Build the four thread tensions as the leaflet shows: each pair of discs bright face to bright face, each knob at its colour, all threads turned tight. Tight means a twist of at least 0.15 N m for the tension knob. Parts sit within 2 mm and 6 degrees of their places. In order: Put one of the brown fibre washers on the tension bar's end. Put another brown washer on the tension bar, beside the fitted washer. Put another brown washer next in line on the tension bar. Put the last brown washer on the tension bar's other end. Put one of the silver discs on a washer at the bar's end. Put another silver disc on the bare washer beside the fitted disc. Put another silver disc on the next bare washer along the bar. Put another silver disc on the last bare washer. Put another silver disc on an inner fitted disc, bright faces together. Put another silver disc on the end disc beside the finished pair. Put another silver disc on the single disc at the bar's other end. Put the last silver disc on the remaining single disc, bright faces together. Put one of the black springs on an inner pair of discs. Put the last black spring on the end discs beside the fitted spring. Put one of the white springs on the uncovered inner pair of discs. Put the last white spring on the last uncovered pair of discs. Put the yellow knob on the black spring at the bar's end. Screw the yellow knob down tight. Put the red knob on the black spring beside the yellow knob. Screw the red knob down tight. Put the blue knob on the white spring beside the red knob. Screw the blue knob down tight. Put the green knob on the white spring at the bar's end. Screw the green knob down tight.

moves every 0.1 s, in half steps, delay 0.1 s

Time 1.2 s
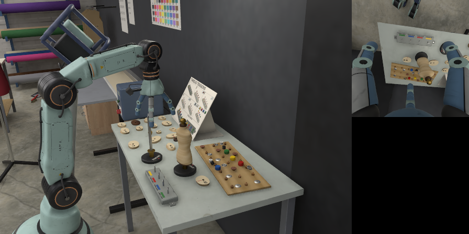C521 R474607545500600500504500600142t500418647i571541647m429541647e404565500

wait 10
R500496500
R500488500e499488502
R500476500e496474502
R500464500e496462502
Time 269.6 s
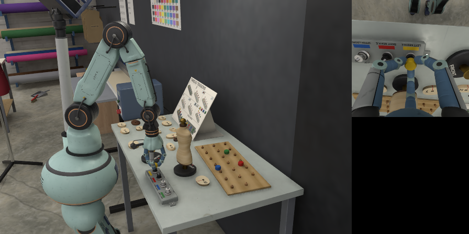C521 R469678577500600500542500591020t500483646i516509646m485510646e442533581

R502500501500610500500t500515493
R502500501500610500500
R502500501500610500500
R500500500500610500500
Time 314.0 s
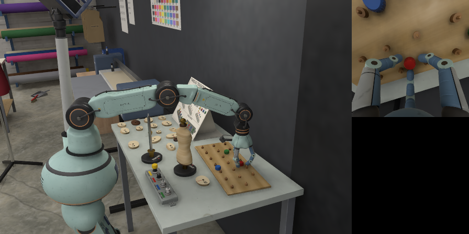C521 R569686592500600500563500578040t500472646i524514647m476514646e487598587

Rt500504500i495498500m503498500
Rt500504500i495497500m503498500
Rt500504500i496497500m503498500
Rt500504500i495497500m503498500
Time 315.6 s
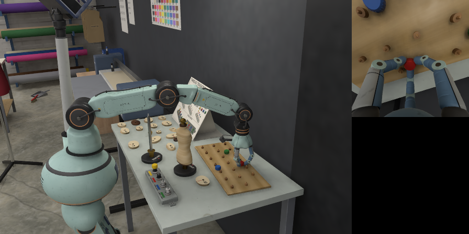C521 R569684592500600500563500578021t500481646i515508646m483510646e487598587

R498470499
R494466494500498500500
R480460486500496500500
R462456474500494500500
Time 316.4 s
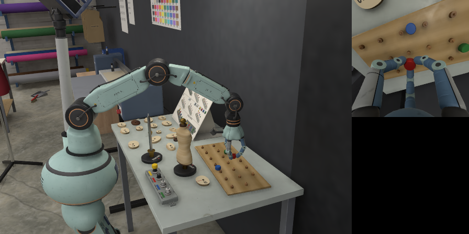C521 R554668578501600500550499586021t500481646i515508646m483509646e476567580

R416478425501454503500t500515492i481489488m518489489
R411488426501442503500t500515493m518490490
R403494431499432502500
R397496439499426502500
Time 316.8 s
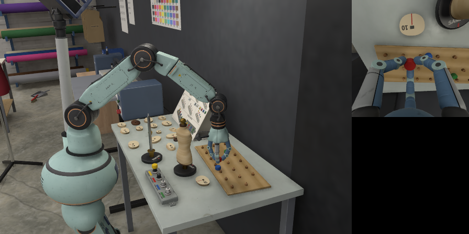C521 R531665560501600500503500600020t500482646i515508646m483509645e465552573

R394494447499424502500
R391490452499424502500
R395490459499428502500
R401490467499434502500
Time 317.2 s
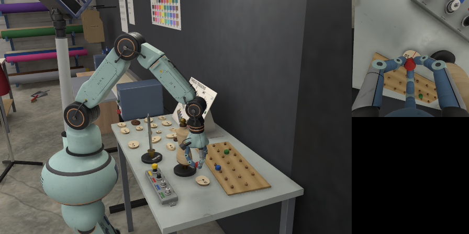C521 R509664550501600500451500587020t500482646i515508646m484509645e452540568

R411496482499444502500
R419500500499454502500
R425508519499464502500
R422514532499470502500t500510496i486492493m511492494
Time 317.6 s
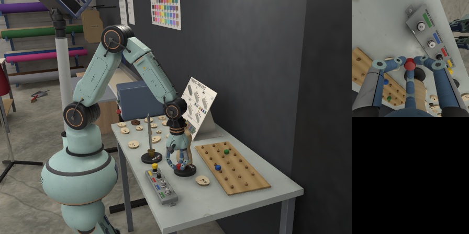C521 R493664550501600500427501569020t500482646i515508646m484509645e442534569

R425518543499476502500
R430522550501482503500
R442524545502488501500t500511495m512493494
R457524535500494500500
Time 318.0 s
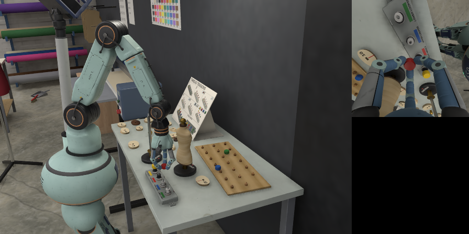C521 R476670560501600500418501557021t500481646i515508646m483509645e438531573

R474524522
R487520511
R495514504502498501500
R499510502
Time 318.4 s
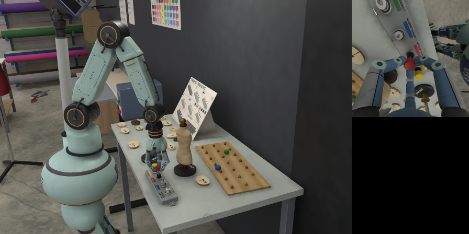C521 R474674563500600500417500556021t500481646i515508646m483509645e440532573

hold
R500502500
hold
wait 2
R500504500
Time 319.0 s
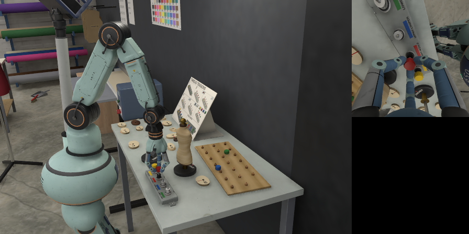C521 R474674563500600500417500556021t500481646i515508646m483509645e441532573

R500508500
R500510500
R500508500
R500506500
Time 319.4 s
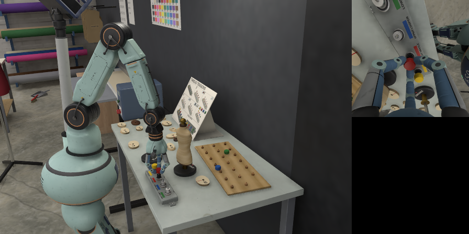C521 R474676563500600500417500556021t500481646i515508646m483509645e443533573

R500506500
R500506500
R500506500
hold
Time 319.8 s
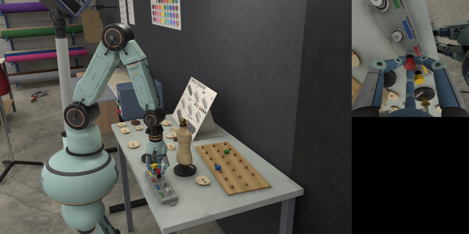C521 R474677563500600500417500556021t500481646i515508646m483509646e444534572

hold
R500500500500544500500i487491493m512493494
R499500502500588500500
R499500502500604500500t500512495i486491492m513492494
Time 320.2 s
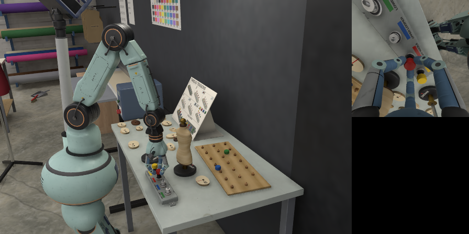C521 R474677563500600500447500585021t500481646i515508646m483510646e444534573

R499500502500606500500t500513493i483491490m514491492
R499500502500606500500t500515493i482490489m516490491
R499500502500604500500t500516492i481489488m517489490
R502500501500602500500
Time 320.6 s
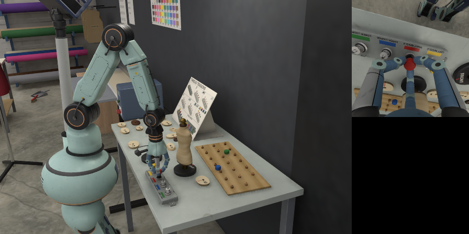C521 R474677563500600500513500599020t500481646i514508646m483509646e444534573

R502500501500604500500
R502500501500604500500
R502500501500602500500
R502500501500604500500
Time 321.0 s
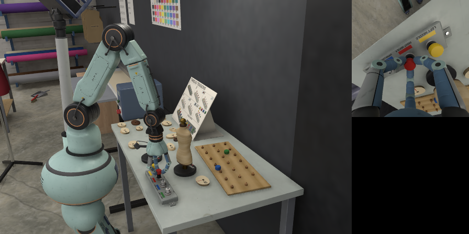C521 R474677563500600500579500562020t500481646i514508646m483509646e444534573

R502500501500606500500
R500500500500604500500
R500498500500606500500
R500498500500604500500
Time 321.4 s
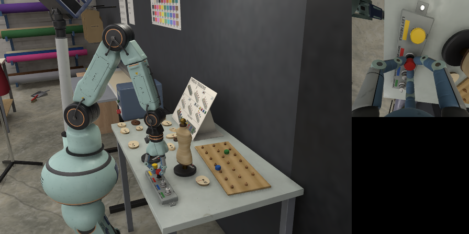C521 R474677563500600500597500477020t500482646i514508646m483509646e444534573

R501498498500606500500
R501496498500602500500
R500496500500596500500
R500496500500560500500
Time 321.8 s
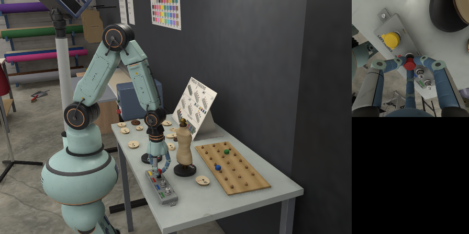C521 R475677563500600500562500422020t500482646i514508646m483509646e444534573

R500496500500522500500
hold
hold
R500496500500498500500t500512495i486492493m513491493
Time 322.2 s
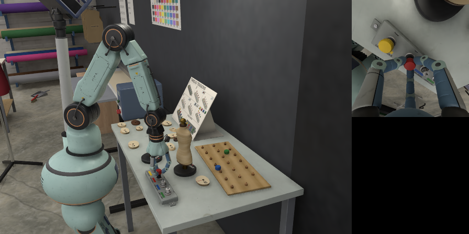C521 R475677563500600500554500416020t500482646i514508646m483509646e444534573

R500496500500494500500t500504499i495497498m505497498
R500496500500490500500t500499500i501500500m499501500
R500498500500482500500t500497500i503501500m498502500
R500498500500450500500i502501499m498501499
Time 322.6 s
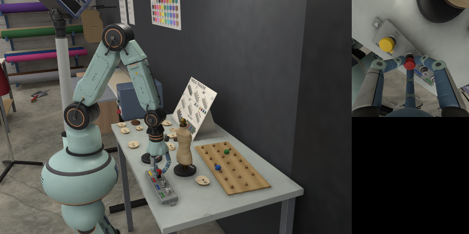C521 R475677563500600500565500424026t500479646i517509647m481511646e444534573

R500500500500418500500
R499500502500400500500
R500502500500398500500m501500500
R500502500500400500500i503502501m500500501
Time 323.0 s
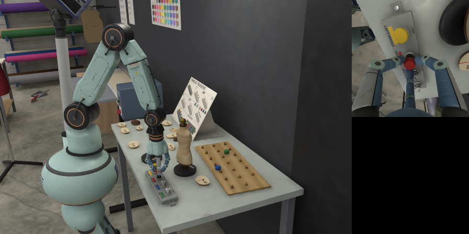C521 R475677563500600500597500477027t500478646i517510646m480511645e444534573

R498500499500398500500
R498500499500400500500
R500500500500400500500i501501500
R500502500500398500500t500499500
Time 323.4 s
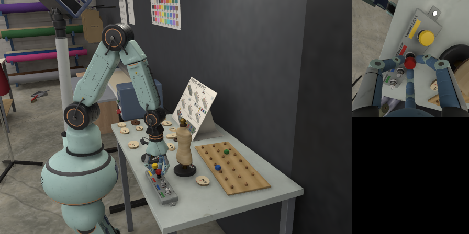C521 R474677563500600500581500559029t500478646i520511647m480511646e444534573

R500502500500400500500m500501500
R500500500500398500500
R500500500500400500500m499501500
R500500500500396500500
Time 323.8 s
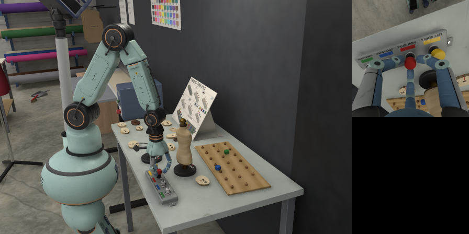C521 R474677563500600500518500598031t500477646i520512647m480512646e444534573

R500502500499398502500
R500500500500398500500
R500500500500400500500
R498500499500398500500
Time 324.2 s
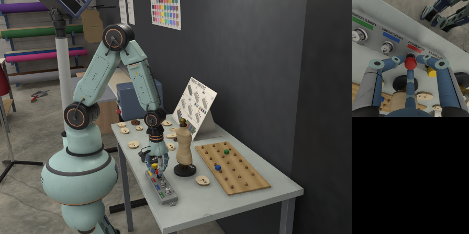C521 R474677563500600500453500588031t500477646i520512647m479512646e444534573

R500502500500404500500
R500500500500442500500t500499500
R500500500500478500500
hold
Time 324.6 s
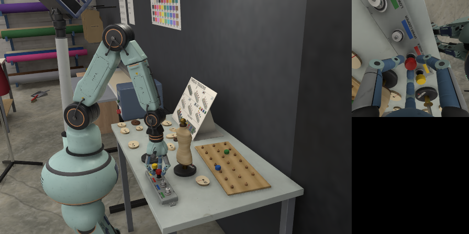C521 R474677563500600500418500558031t500476646i520512647m479512646e444534573

hold
R500500500500504500500t500504500i496497500m504498500
R500500500500506500500
R500500500500508500500t500504500i496497500m504498500
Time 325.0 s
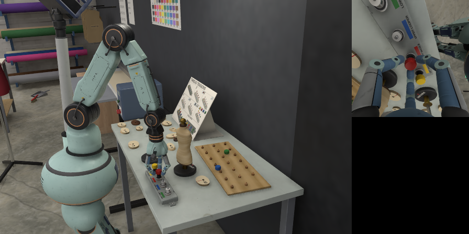C521 R474677563500600500420500559026t500479646i518510647m482511647e444534573

R500500500500518500500t500504500i499500500m504497500
R500500500500550500500t500505500m500499500
R500500500500582500500t500505498i491496496m507496497
R500500500500598500500t500510495i484491492m513492493
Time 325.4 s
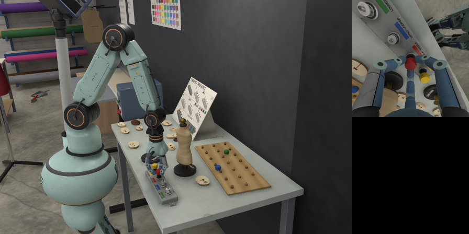C521 R474677563500600500454500589022t500481647i517509647m484510647e444534573

R500500500500602500500t500515492i478488487m520488488
R500500500500600500500
R500500500500600500500
R500500500500602500500
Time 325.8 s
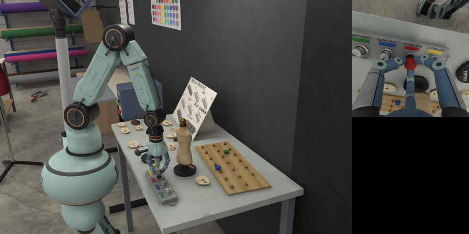C521 R474677563500600500518500598020t500482646i516508646m484509646e444534572

R500500500500602500500
R500500500500602500500
R502498501500600500500
R502498501500602500500
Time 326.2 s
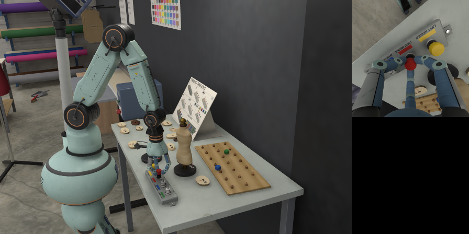C521 R474677563500600500581500558020t500482646i516508646m484509646e444534572

R500500500500602500500
R500500500500602500500
R500500500500602500500
R500500500500602500500
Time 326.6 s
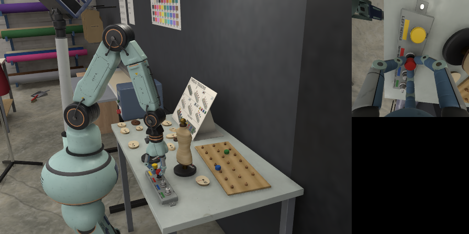C521 R474678563500600500597500476020t500482646i516508646m484509646e444534572

R500498500500600500500
R500500500500600500500
R500500500500594500500
R500498500500558500500
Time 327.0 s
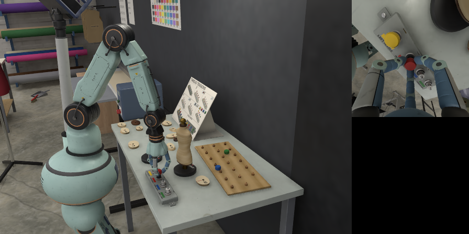C521 R474678563500600500564500423020t500482646i516508646m484509646e444534572

R500500500500522500500
Rt500512494i483492491m516491491
Rt500510495i486493493m513493493
Rt500507496i489495495m510494495
R500498500500498500500t500503499i496498499m504498499
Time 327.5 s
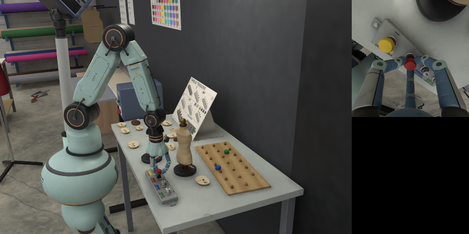C521 R474678563500600500556500417021t500481646i516509646m484509646e444534572

R500498500500496500500t500499500i501500500m499500500
R500500500500492500500t500497500i503501500m498502500
R500500500500482500500i503502499m497502499
R500500500500450500500t500498500
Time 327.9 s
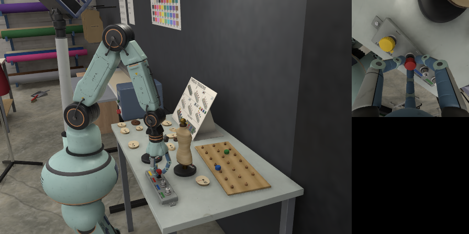C521 R474677563500600500562500421027t500479646i519510646m482511646e444534572

R500500500500416500500
R500500500500402500500t500499500
R500500500500400500500t500499500
R500500500500398500500i501501501m499500501
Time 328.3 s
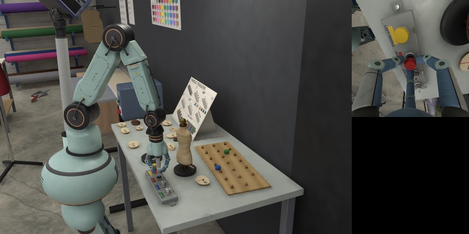C521 R474677563500600500599500488030t500477646i520511646m480512646e444534572

R500500500500400500500
R500500500500400500500
R500500500500398500500
R500500500500398500500
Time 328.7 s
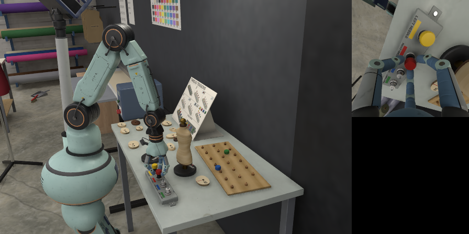C521 R474677563500600500580500560031t500477646i521512647m479512647e444534572

R500500500500400500500
R500500500499400502500
R500500500499398502500
R500500500500398500500
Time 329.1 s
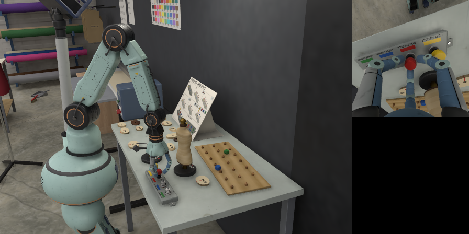C521 R474677563500600500527500596031t500477646i521512647m479512647e444534573

R500500500500398500500
R500500500500400500500
R500500500500400500500
R500500500500398500500
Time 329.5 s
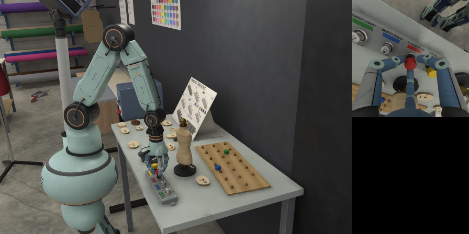C521 R474677563500600499445500583031t500477646i521512647m479512647e444534573

R500500500500404500500
R500500500500442500500
hold
hold
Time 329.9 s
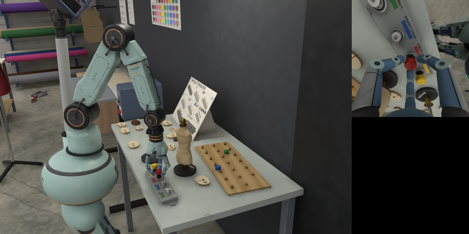C521 R474677563500600499419500559031t500477646i521512647m479512647e444534573

hold
Rt500504501i495497500m505498500
R500500500500504500500
R500500500500510500500t500505500i495497500m505497500
R500500500500518500500i499499500
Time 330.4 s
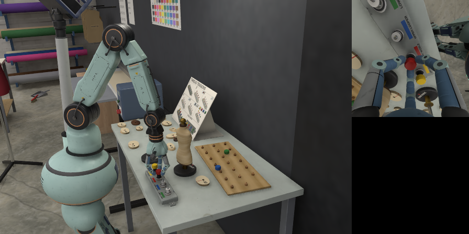C521 R474677563500600499423501563024t500480647i518510648m483510647e444534573

R500500500500550500500t500507497i491495496m508495496
R500500500500582500500t500513494i483491491m515491491
R500500500500596500500t500517492i478489487m520487487
R500500500500598500500t500516492m519488488
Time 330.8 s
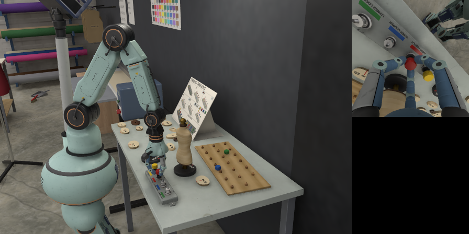C521 R474678563500600500472500596020t500482646i516508647m485510646e444534573

R500500500500600500500
R500500500500600500500
R500500500500602500500
R500500500500602500500
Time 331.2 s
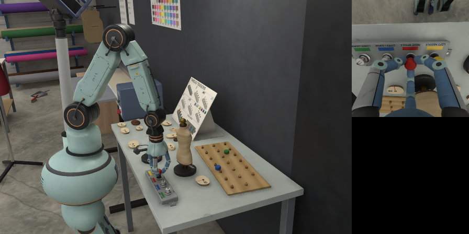C521 R474678563500600500537500593020t500482646i516508646m485510646e444535573

R500500500500602500500
R500498500500600500500
R500498500500598500500
R500500500500602500500
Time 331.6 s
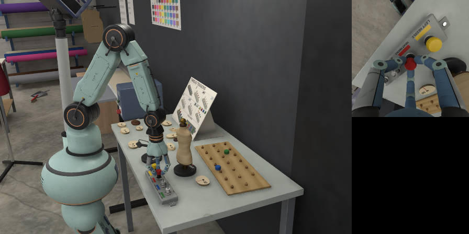C521 R474678563500600500594500533020t500482646i516508647m485510646e444535572

R500500500500602500500
R502498501500600500500i478491487m518487488
R502498501498600499500
R500500500498600499500
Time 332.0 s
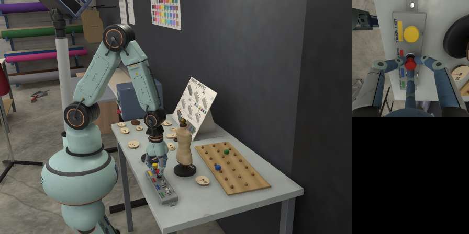C521 R474678563500600500595500468020t500482646i516509646m484509646e444535573

R500500500500600500500
R501498498500592500500
R501498498500558500500
Ri480490488
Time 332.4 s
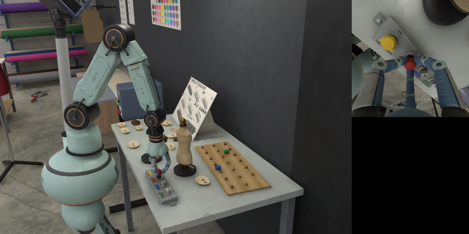C521 R474678563500600500558500419020t500482646i515509646m484509646e445535572

hold
R500500500500500500500
hold
Rt500512495i484493492m515491492
R500498500500498500500t500504499i494497498m505497498
R500498500500496500500t500499500i501500500m499500500
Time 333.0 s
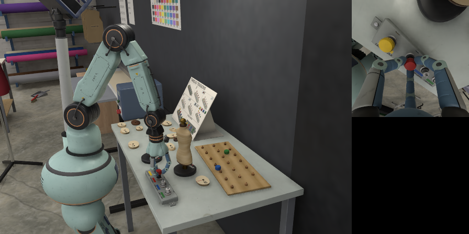C521 R474678563500600500558500418022t500481647i516509647m483509647e444535572

R500500500500492500500t500497500i503501500m497501500
R500500500500482500500t500496499i503502499m497502499
R500500500500450500500
R500500500500416500500m499501500
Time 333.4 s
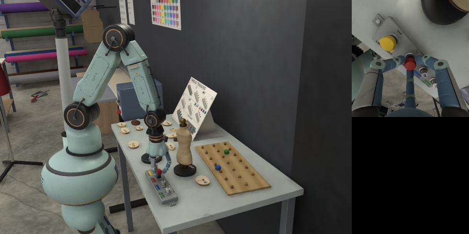C521 R474678563500600500578500437029t500477646i519511646m480511646e444534572

R500500500500402500500t500499500i501501500
R500500500500400500500m499501501
R500500500500400500500
R500500500500398500500
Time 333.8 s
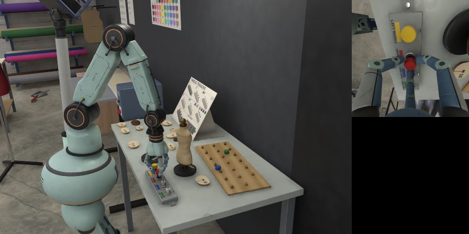C521 R474678563500600500600500508031t500477646i520511646m480512647e444534573

R500500500500400500500
R500500500500400500500
R500500500502400501500
R500500500502400501500i501500501
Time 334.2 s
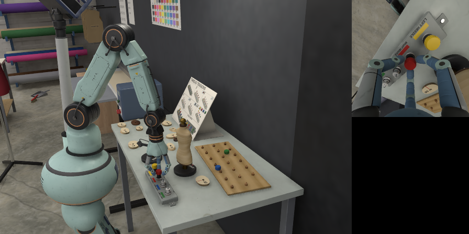C521 R474678563500600500574500567031t500477646i520512646m480512647e444534572

R500500500500400500500
R500500500500398500500
R500500500500398500500
R500500500500400500500
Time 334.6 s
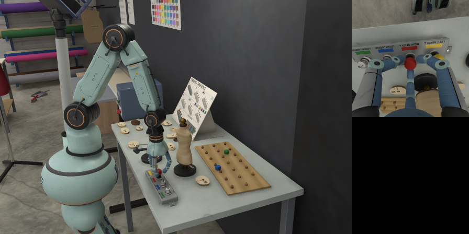C521 R474678563500600500507500600031t500477646i521512647m480512647e444535572

R500500500500400500500
R500500500500400500500
R500500500500398500500
R500500500500404500500
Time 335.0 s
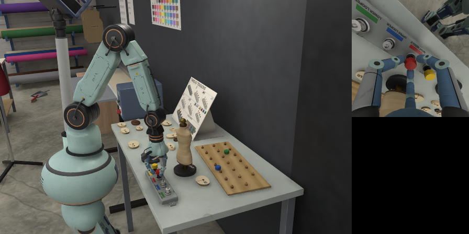C521 R474678563500600500430500572031t500477646i521512647m480512647e444535573

R500500500500442500500
hold
hold
R500500500500500500500
